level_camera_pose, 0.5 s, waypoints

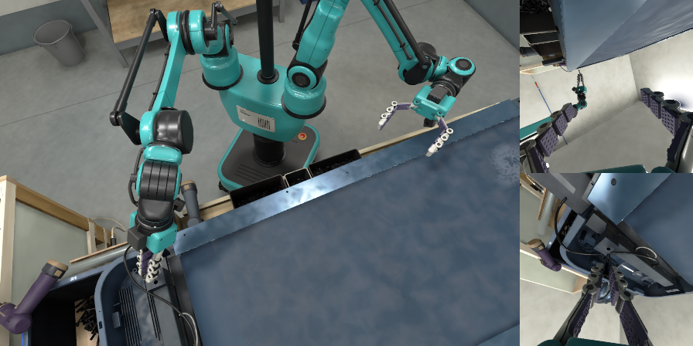R -288 659 92, -33 82 -47, 78 -4 -62, 12. L 312 629 389, -67 7 -74, 74 -7 -67, 116. Camera 936, -6 90 44, 100 6 0
R428665273467582453578496438012 L578657347433507426574493433116

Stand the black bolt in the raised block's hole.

R427668272465580452581501442009 L578657347433508426573492432116
